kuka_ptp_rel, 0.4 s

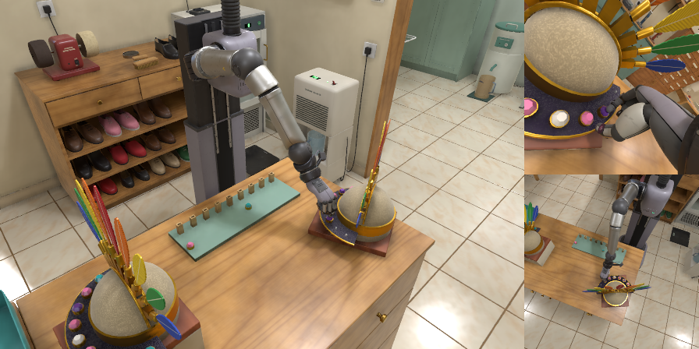R joints 111 5 8 77 55 9 -52, 633 -138 83, 5 9 -100, 99 -15 3, 15, tips 12 19 104, 13 56 104, 5 36 62, -8 34 55. Torso joints 769. Base. Camera 1130 -859 839, -60 55 -58, 68 73 -1

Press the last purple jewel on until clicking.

PTP_REL {A1 4.16, A2 -1.35, A3 -2.00, A4 3.17, A5 1.54, A6 -1.57, A7 0.50}
GRIP(18.7)
SET_index({index_x -0.2, index_y 3.0, index_z 0.5})
